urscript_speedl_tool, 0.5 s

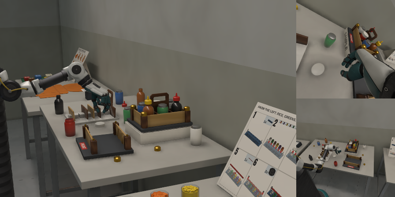R -234 478 1854, 0 100 0, 100 0 -4, 14, tips 15 32 125, 23 61 126, 6 61 126, -9 40 66, -21 39 59. Base. Camera 1431, -1 23 97, 100 2 0

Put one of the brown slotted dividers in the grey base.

speedl(in_tool([0.003, 0.001, 0.000, 0.00, 0.00, 0.00]), a=5)
rq_move(217)
set_thumb([0.000, 0.000, 0.000])
set_index([0.000, 0.000, 0.000])
set_middle([0.000, 0.000, 0.000])
set_ring([0.000, 0.000, 0.000])
set_little([0.000, 0.000, 0.000])
set_base([-0.009, -0.006, 0.064])
